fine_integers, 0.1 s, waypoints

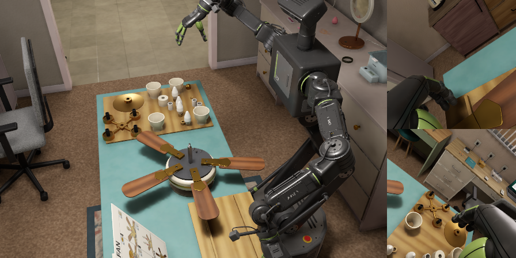R 406 -273 433, 0 0 -100, 100 0 0, 96, tips 15 -12 123, 21 106 124, 4 106 125, -13 107 122, -28 104 102. L 374 689 77, -7 -1 -100, 17 -98 0, 50, tips 15 -14 124, 24 -79 125, 6 -79 125, -10 -40 66, -22 -39 60. Base. Camera 722 1291 1220, -15 -76 -63, -98 22 -4
40622,-27284,43258,22203,22163,-13,9600,1492,-1205,12306,2112,10565,12424,394,10633,12532,-1255,10668,12163,-2816,10436,10223,37368,68940,7726,31209,2735,-1140,5035,1526,-1404,12407,2350,-7939,12549,620,-7939,12517,-1003,-4028,6571,-2155,-3894,5967,0,0,0

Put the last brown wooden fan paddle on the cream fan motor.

40622,-27256,43265,22213,22179,-9,9600,1492,-1201,12307,2112,10563,12425,393,10631,12533,-1256,10666,12163,-2816,10434,10224,37362,68925,7726,31157,2706,-1033,5047,1535,-1481,12410,2355,-7943,12546,596,-8015,12495,-1009,-4029,6586,-2110,-3872,5947,38,-5,-4
